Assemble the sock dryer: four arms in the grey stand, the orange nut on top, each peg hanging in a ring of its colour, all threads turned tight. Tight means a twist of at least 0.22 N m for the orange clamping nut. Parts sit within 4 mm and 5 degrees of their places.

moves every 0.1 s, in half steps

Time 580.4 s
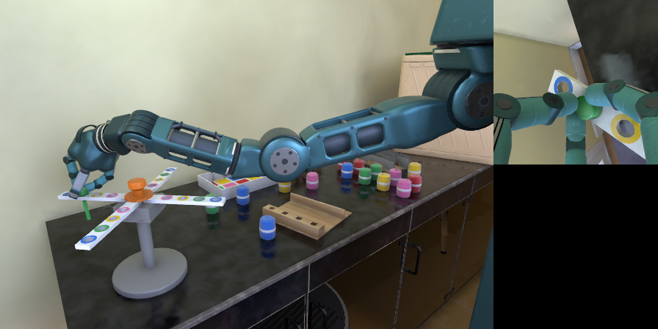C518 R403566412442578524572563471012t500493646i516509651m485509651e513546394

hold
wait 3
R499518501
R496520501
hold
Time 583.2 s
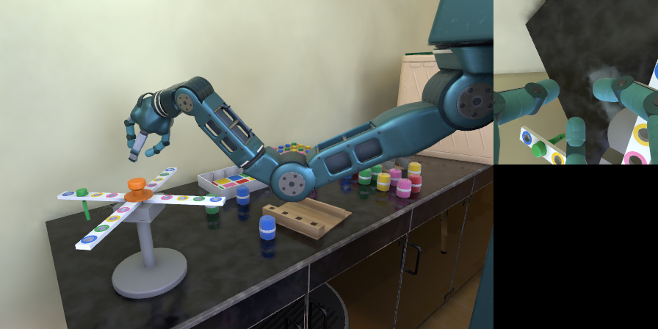C518 R431554442448579532567561458036t500474653i523513653m477513653e521562406

R587514597499520496500
R587514597499520496500
R588516596499520496500
R587516595497520497500
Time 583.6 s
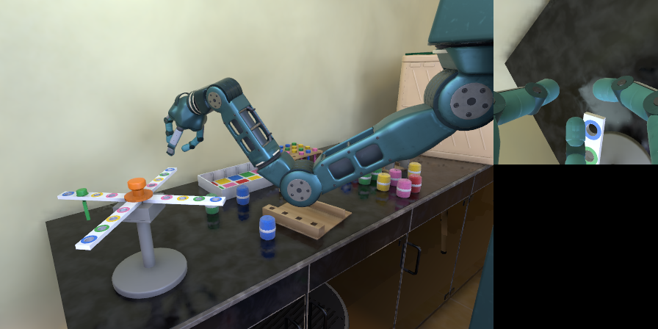C518 R451557462455581538562559448036t500474653i523513653m477513653e528570415

R587520595497520497500
R585520593497522497500
R587524595499522496500
R585524593499522496500
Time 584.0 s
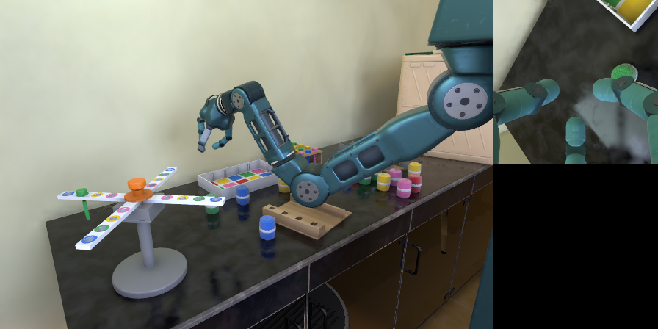C518 R469562481463582543554557438036t500474653i523513653m477513653e536575425

R585526593497522497500
R585526593497524497500
R585526593497522497500
R585526593497522497500
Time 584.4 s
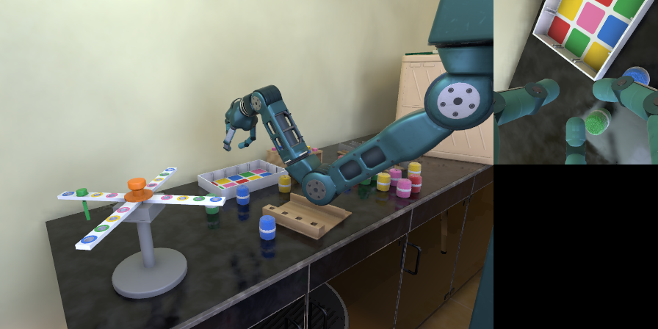C518 R488567501471584546544554429036t500474653i523513653m477513653e545578433

R585526593497522497500
R584524595499524499500
R584526595499522499500
R585526593499522499500
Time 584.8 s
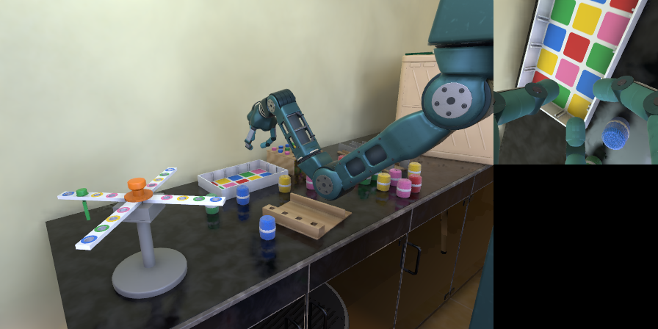C518 R507573520480585548532552421036t500474653i523513653m477513653e553579442

R586526592497522497500
R585524593499522499500
R584524592499520499500
R584526592499520499500
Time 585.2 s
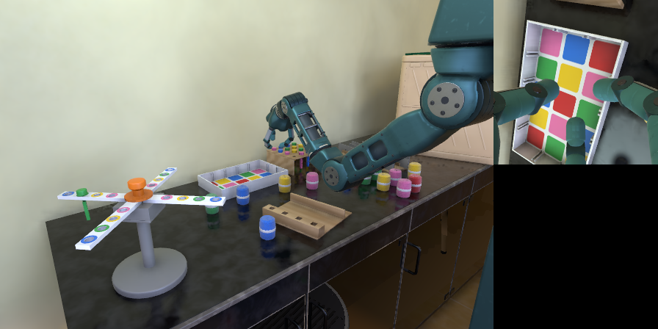C518 R525578539488586549520550416036t500474653i523513653m477513653e561578450

R585526593499520499500
R585524593499520499500
R579522588500518500500
R572520578500514500500
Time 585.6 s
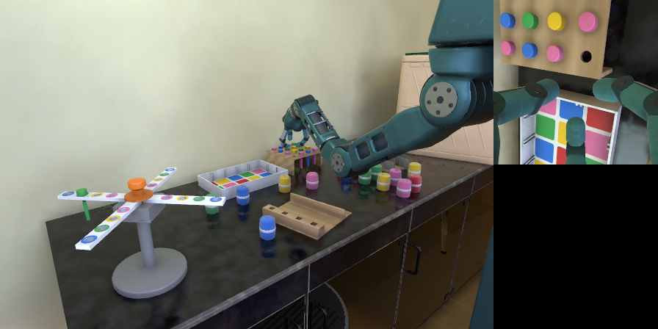C518 R543584558495587549509549413036t500474653i523513653m477513653e569572458

R556516560500512500500
R540512545500508500500
R527508532500506500500
R520506522
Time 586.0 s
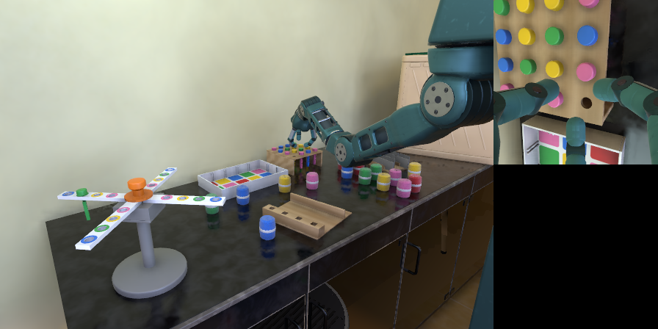C518 R552586567498588548504548412036t500474653i523513653m477513653e573566464

R514504517501504501500
R510502513
R506500506
R501500501
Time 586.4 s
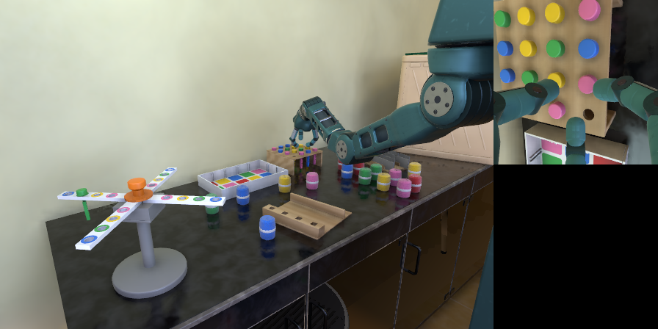C518 R554586569498587549503549413036t500474653i523513653m477513653e574565465

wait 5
R499500499
hold
hold
hold
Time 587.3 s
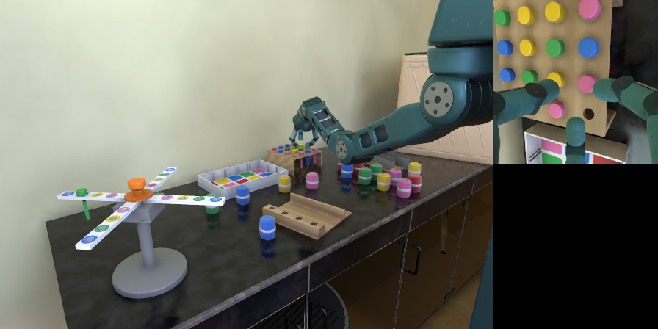C518 R554587569498587549503549413036t500474653i523513653m477513653e574565465

R500516514
R499532527499500499500
R500540525
R500536517
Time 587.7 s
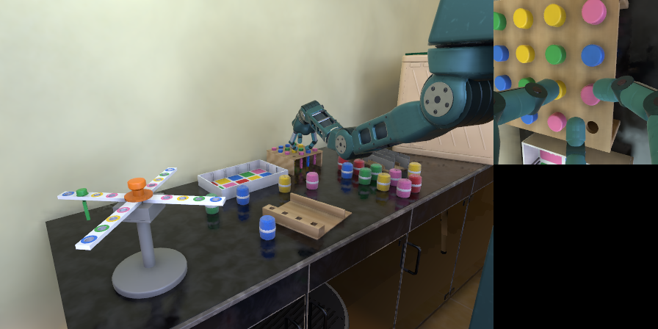C518 R554592573499588548503548412036t500474653i523513653m477513653e574561467

R499530507
R499522501
hold
R501506499
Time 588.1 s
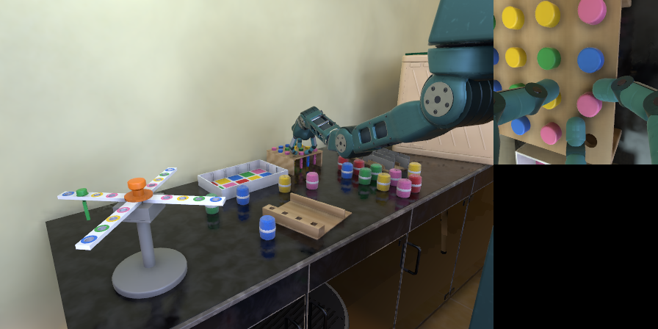C518 R554596574499587548503548413035t500474653i522513652m478513652e574561467

Rt500503500i498499500m502499500
Rt500509500i493496500m507496500
Rt500511500i490494500m510494500
Rt500504498i495497498m505497498
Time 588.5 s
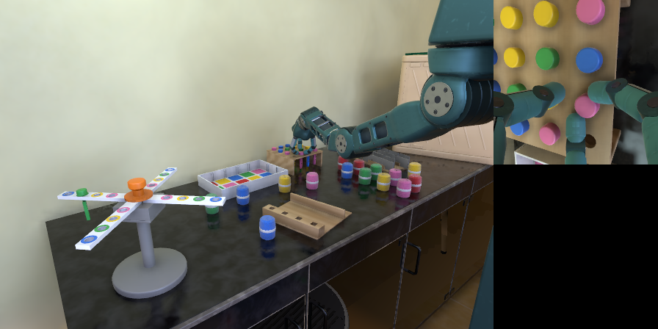C518 R554596573499588548503548413022t500482653i517510653m483510653e574561467

Rt500507496i489494494m511494494
Rt500511494i483490490m517490490
Rt500511495i482490490m518490490
Rt500506497
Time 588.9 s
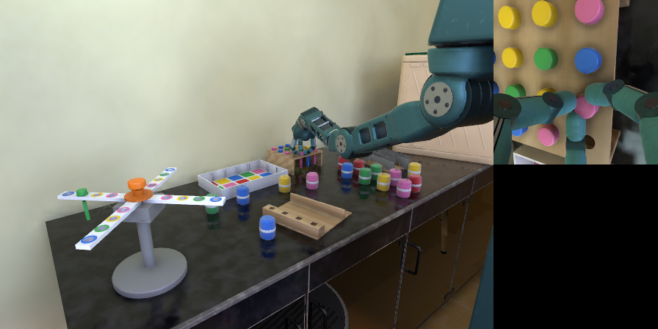C518 R554597573499588548503548412012t500493647i516509651m485509651e574561467

hold
hold
Rt500499500
hold
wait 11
